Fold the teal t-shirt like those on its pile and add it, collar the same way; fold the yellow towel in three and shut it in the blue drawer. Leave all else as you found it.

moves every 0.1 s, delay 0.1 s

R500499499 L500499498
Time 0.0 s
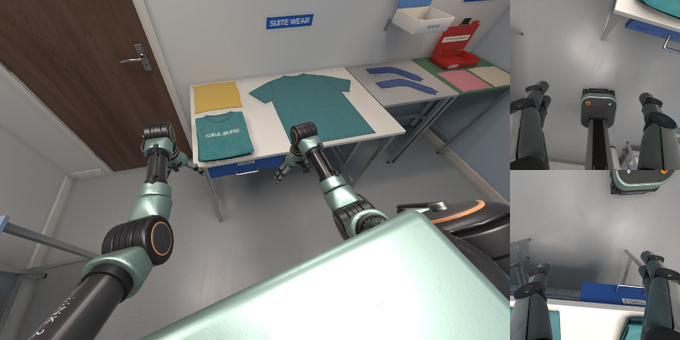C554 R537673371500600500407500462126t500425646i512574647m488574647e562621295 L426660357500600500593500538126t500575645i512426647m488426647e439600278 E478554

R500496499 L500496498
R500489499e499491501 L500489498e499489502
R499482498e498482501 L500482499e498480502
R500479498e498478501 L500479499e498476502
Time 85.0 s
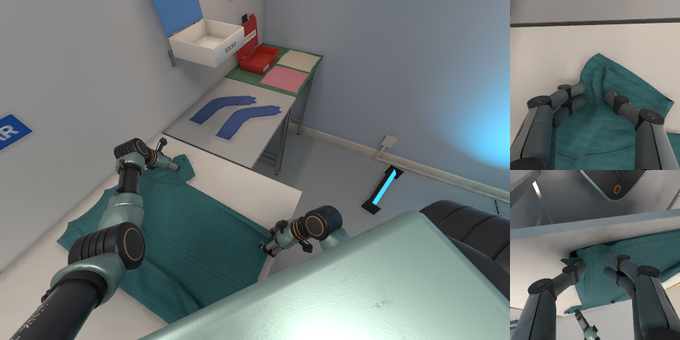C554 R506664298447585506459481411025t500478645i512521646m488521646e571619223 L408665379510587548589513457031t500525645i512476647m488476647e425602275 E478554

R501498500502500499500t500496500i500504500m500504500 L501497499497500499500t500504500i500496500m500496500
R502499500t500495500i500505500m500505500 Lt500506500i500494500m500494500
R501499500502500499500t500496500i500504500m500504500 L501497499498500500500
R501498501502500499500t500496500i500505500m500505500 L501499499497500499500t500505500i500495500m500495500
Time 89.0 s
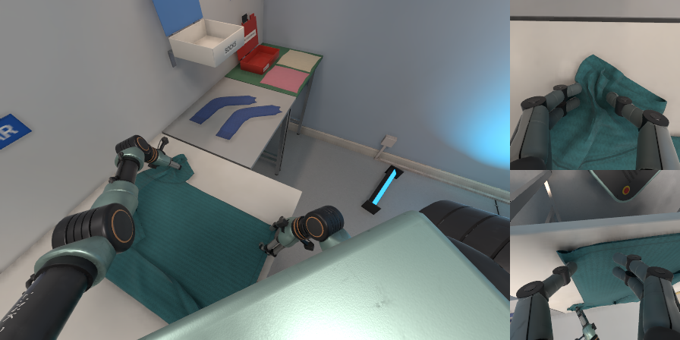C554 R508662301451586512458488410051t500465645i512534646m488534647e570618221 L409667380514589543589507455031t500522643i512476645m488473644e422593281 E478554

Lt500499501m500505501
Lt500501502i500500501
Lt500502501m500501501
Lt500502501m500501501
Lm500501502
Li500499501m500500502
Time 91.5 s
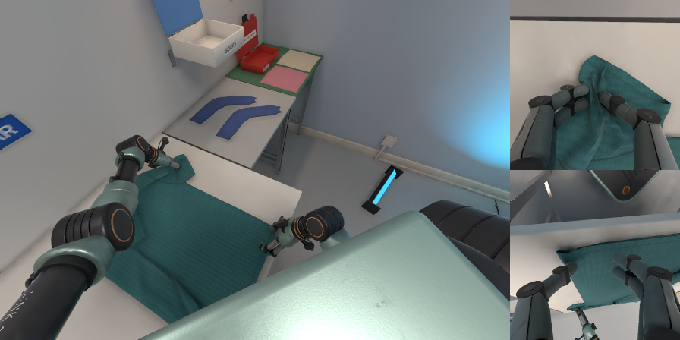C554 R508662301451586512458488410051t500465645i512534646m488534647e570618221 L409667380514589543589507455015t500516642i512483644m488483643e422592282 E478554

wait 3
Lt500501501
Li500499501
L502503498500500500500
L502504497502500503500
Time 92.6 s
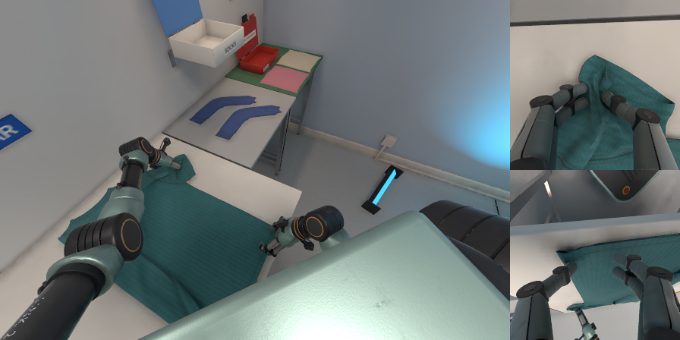C554 R508662301450586512458488410051t500465645i512534646m488534647e569618222 L410666380508588546588515455020t500518645i512481647m488482646e426600278 E478554

L501506497503500505500
hold
L499506498
hold
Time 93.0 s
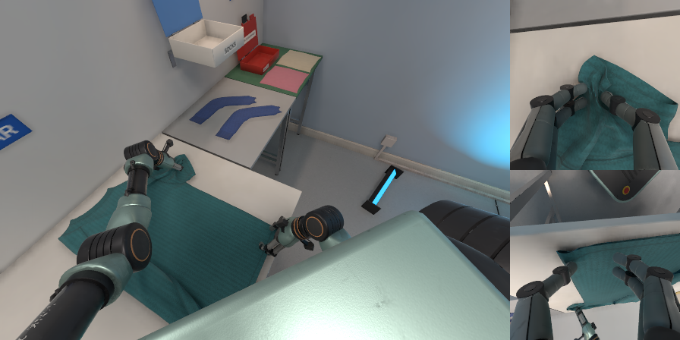C554 R508662301450586512458488410051t500465645i512534646m488534647e569618222 L410666380504587550587522456019t500517644i512481647m488482646e428603276 E478554

hold
Lt500503501i500499500m500499501
L499505498500500502500t500507501i500495500m500495501
L499505497500500503500t500510501i500493500m500492500
L500506497500500503500t500511501i500493500m500492500
L500506497500500503500t500509502i500497500m500496500
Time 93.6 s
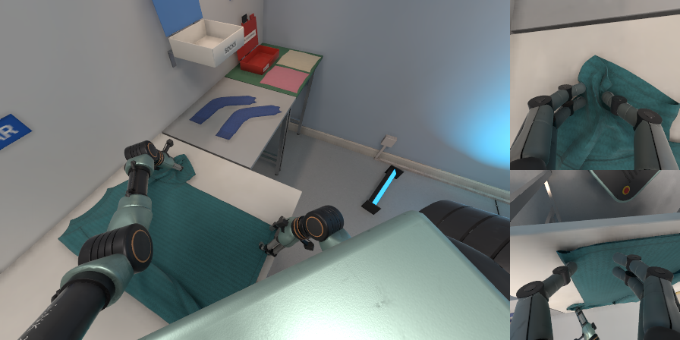C554 R508663301450586512458488410051t500465645i512534646m488534647e569618222 L410666380502586550587523456025t500519644i512477647m488478647e428603275 E478554

L501506496501500503500t500510503
Lt500511503
Lt500512504
Lt500513504
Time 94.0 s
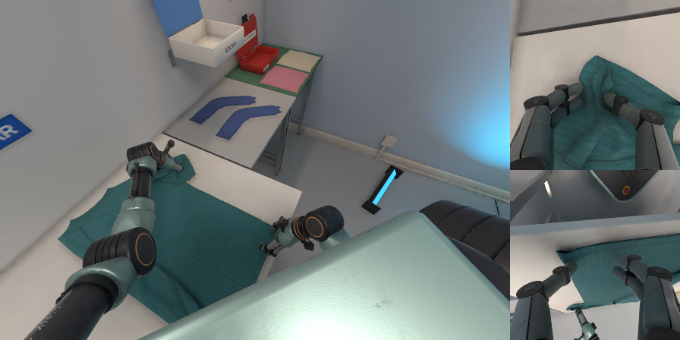C554 R508662301450586512458488410051t500465645i512534646m488534647e569618222 L410666380499585552586527457030t500521643i512474647m488474647e430605274 E478554

Lt500514504
Lt500515504
Lt500504502i500502500m500502500
L503507495t500498500i500504499m500505499
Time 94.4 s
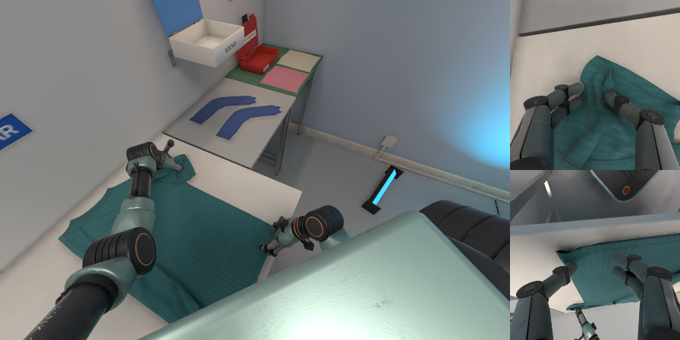C554 R508662301451586512458488410051t500465645i512534646m488534647e570618222 L409666381499585552586527457032t500523644i512474647m488474647e430605274 E478554

L504507495498500499500t500490497i500510497m500510497
L502506495t500482494i500517495m500517495
L500504496t500483493i500517495m500516495
L500501497500500500500t500482491i500517494m500517494
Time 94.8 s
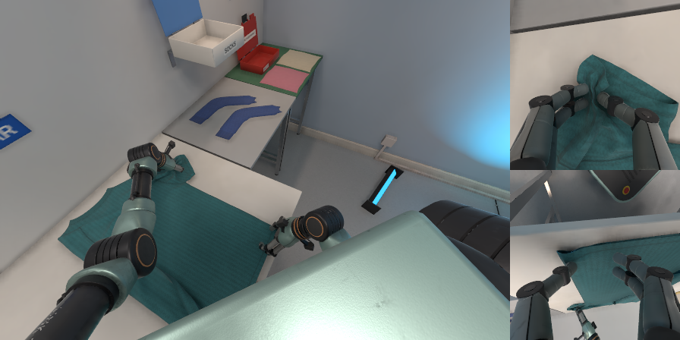C554 R508662301450586512458488410051t500465645i512534646m488534647e569618221 L411667379500586551586526457006t500508640i512486643m488486643e430605273 E478554

L502501498499500499500t500489496i500511497m500513497
L503502499t500495499i500505499m500508498
L503503498499500499500t500497500i500503500m500507499
Lt500499501i500502500m500505499
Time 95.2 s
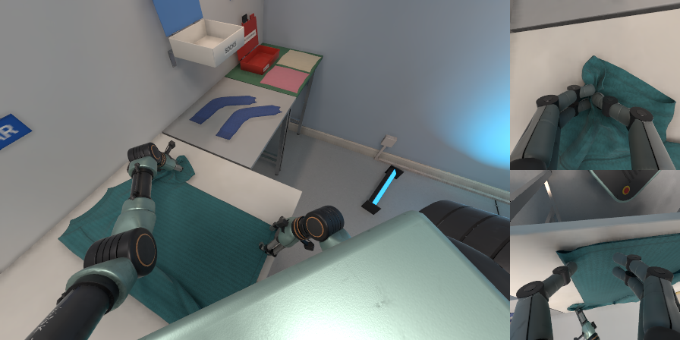C554 R508662301451586512458488410051t500465645i512534646m488534647e570618222 L411667379500586550586525456000t500504640i512492643m488489644e430605274 E478554

L502503498499500498500t500502502i500500501m500503500
Lt500503503i500498502m500501501
L502504498500500499500t500504503i500497502
Lt500504502m500500501
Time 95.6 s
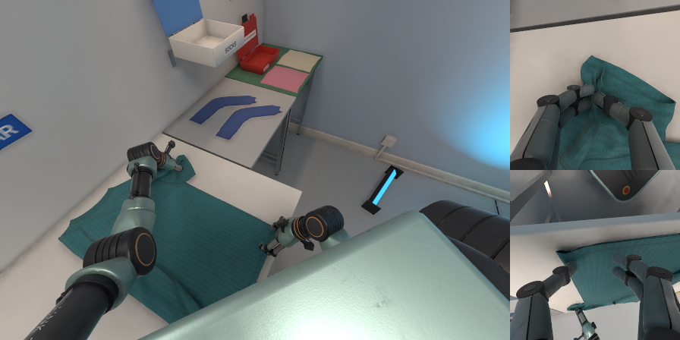C554 R508662301451586512458488410051t500465645i512534646m488534647e570618222 L411667379501587550587524456000t500507642i512490645m488489644e430605274 E478554

Lt500503502i500498501m500499502
Lt500504502
Li500498501
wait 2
Lt500504502m500499501
L502504498500500500500t500505502i500499500m500498501
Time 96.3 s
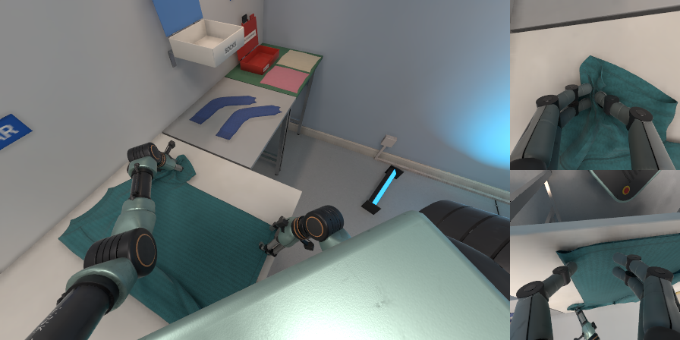C554 R508662301451586512458488410051t500465645i512534646m488534647e569618222 L411667379501586551587524457003t500508643i512487646m488488645e430605274 E478554

L502504498500500501500i500500501m500499502
L502504498500500501500t500506502i500500501
L502504497500500501500t500502502i500501500m500498501
L502505497500500501500t500496499i500506498m500502499
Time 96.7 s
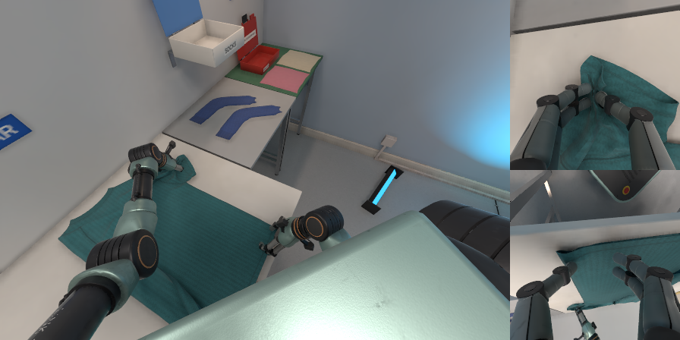C554 R508662301451586512458488410051t500465645i512534646m488534647e569618222 L411667379499586551586526457005t500509644i512487647m488488646e431606273 E478554

L502505497500500501500t500492497i500509496m500506497
L501504498500500502500t500491496i500510496m500509497
hold
L501504497501500501500
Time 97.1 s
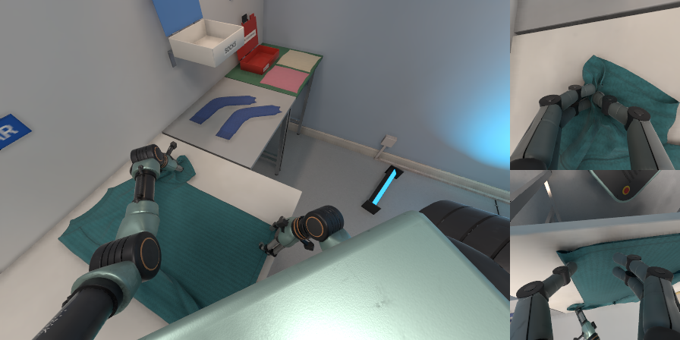C554 R508662301451586512458488410051t500465645i512534646m488534647e570618222 L411667379497585552586529457000t500505643i512492645m488489645e432607272 E478554

hold
hold
hold
L500499498
L501499496
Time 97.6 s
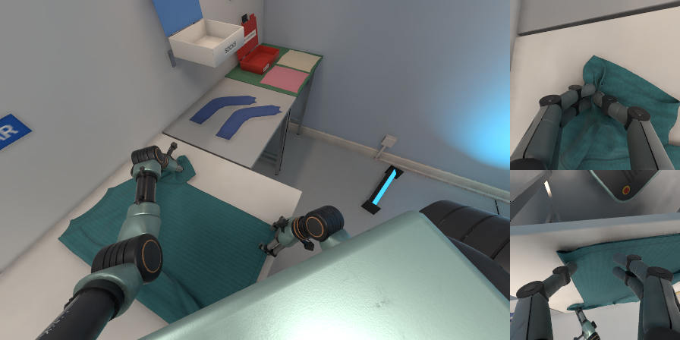C554 R508662301451586512458488410051t500465645i512534646m488534647e570618222 L411667379496585553585531458000t500505643i512492645m488489645e433608271 E478554

L500496496
L500493496t500493497
L499492497
L499493497
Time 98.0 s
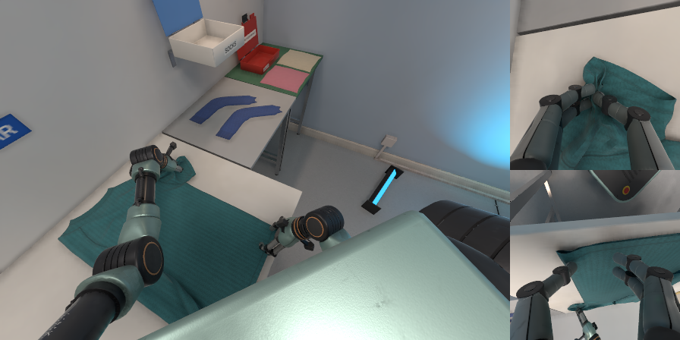C554 R508662300451586512458488410051t500465645i512534646m488534647e570618221 L411665377496585553585530457000t500505643i512492645m488490645e434609270 E478554

hold
hold
hold
R501501500t500501500i500499500m500499500
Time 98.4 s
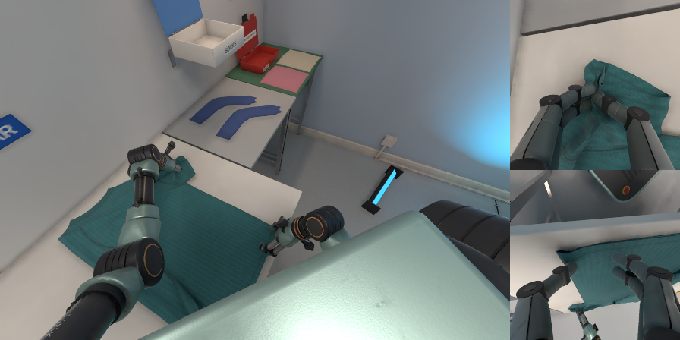C554 R508662300451586512458488410051t500465645i512534646m488534647e570618221 L411664377496585553585530457000t500505643i512492645m488490645e434609269 E478554

R502503502i500500501
R503505504t500504500i500497500m500497500
R503505504500500501500t500500501i500499500m500499500
R503504504t500505499i500496499m500496499
